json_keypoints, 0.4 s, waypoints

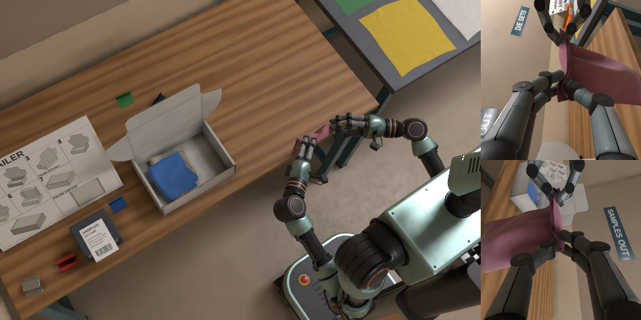R 442 -49 1046, 62 78 -12, 19 -1 98, 0, tips 0 -6 147, 12 5 147, -12 5 147. L 443 48 1044, 61 -79 -12, -19 0 -98, 0, tips 0 8 145, 12 -3 146, -12 -4 147. Base. Camera 76 652 2476, 28 -25 -93, -56 -83 6
{"right": {"points": [368.1, -142.1, 1059.7, 440.6, -48.9, 1036.0, 444.4, -49.0, 1055.6], "thumb": [0.0, -6.1, 146.5], "index": [11.5, 4.8, 147.4], "middle": [-11.5, 5.2, 147.1]}, "left": {"points": [370.3, 142.2, 1058.7, 441.0, 47.9, 1034.4, 444.8, 47.8, 1054.0], "thumb": [0.0, 7.7, 145.3], "index": [11.5, -3.0, 146.5], "middle": [-11.5, -4.3, 147.2]}, "base": [0.0, 0.0, 0.000]}

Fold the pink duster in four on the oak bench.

{"right": {"points": [335.6, -142.6, 1016.2, 407.4, -48.7, 993.2, 411.1, -48.8, 1012.8], "thumb": [0.0, 18.1, 132.1], "index": [11.5, -14.2, 137.6], "middle": [-11.5, -12.6, 138.0]}, "left": {"points": [337.2, 143.6, 1016.6, 407.0, 48.6, 992.4, 410.9, 48.5, 1012.1], "thumb": [0.0, -13.4, 133.5], "index": [11.5, 13.3, 138.4], "middle": [-11.5, 14.6, 137.1]}, "base": [0.2, 0.1, 0.000]}
